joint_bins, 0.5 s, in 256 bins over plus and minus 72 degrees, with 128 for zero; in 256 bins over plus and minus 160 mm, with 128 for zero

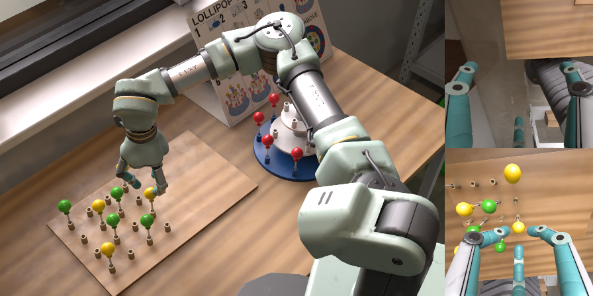R joints 103 58 -115 100 -112 90 -13, 485 -367 890, 0 -1 -100, -90 -44 1, 34, tips 0 -26 146, 21 13 147, -22 13 146. L joints 115 41 -89 113 -108 122 -58, 415 181 1102, 0 0 -100, 0 -100 0, 142, tips 0 82 147, 71 -41 147, -71 -41 147. Torso joints 338. Base. Camera 87 348 1887, 21 -64 -74, -95 -31 0

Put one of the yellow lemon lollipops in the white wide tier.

127 128 128 128 128 127 129 63 128 128 128 128 128 128 128 128 128 128 128 128 128 128 128 128 255 128 128 128 128 128 128 128 128 128 128 128 128 128
